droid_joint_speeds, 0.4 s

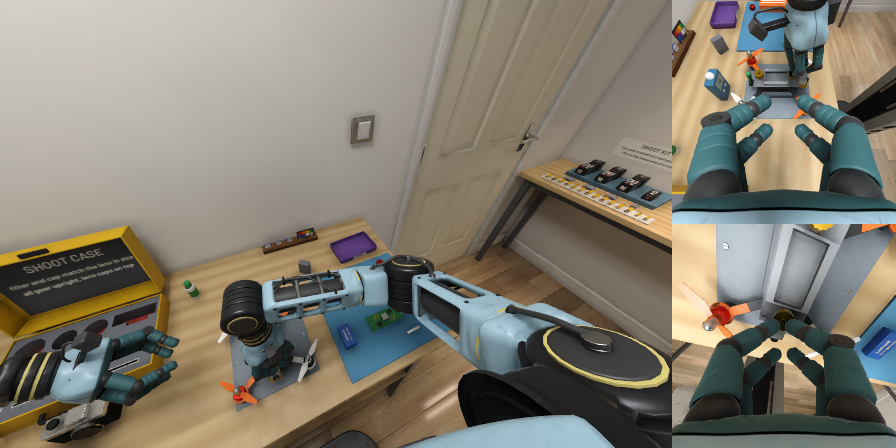R joints 53 13 -79 100 59 -99 154, 347 21 887, -7 -2 -100, 30 -95 0, 4, tips 19 -11 132, 19 9 130, -19 11 131, -19 -11 131. L joints 56 81 -75 113 131 -56 8, 392 192 992, -1 -79 -62, -100 2 -1, 26, tips 19 21 131, 19 -21 131, -19 -21 131, -19 21 131. Torso joints 753. Base. Camera 126 -34 1461, 68 -32 -66, -42 -91 0

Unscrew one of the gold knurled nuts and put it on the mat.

[0.27, 0.04, -0.27, 0.00, 0.10, 0.14, -2.09, 0.95, 0.000, 0.000, 0.000, 0.000, 0.000, 0.000, 0.000, 0.000, 0.000, 0.000, 0.000, 0.000, 0.00, 0.00, 0.00, 0.00, 0.00, 0.00, 0.00, 0.77, 0.000, 0.000, 0.000, 0.000, 0.000, 0.000, 0.000, 0.000, 0.000, 0.000, 0.000, 0.000, -0.001, 0.000, 0.000, 0.000]
